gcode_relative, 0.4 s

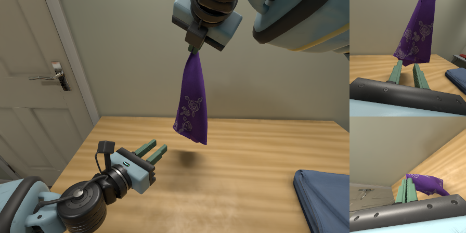R 599 -146 1214, 77 -7 -64, -43 -79 -43, 2. L 522 -33 975, 69 -72 -9, -72 -69 4, 28. Base. Head -12 35. Camera 210 -18 1299, 80 -16 -58, -20 -98 0

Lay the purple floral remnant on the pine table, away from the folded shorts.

T1 G91 G1 X0.0 Y0.0 Z0.0 A0.0 B0.0 C0.0 S0.8
T2 G91 G1 X19.2 Y2.1 Z1.2 A-2.0 B1.4 C-13.5 S27.6
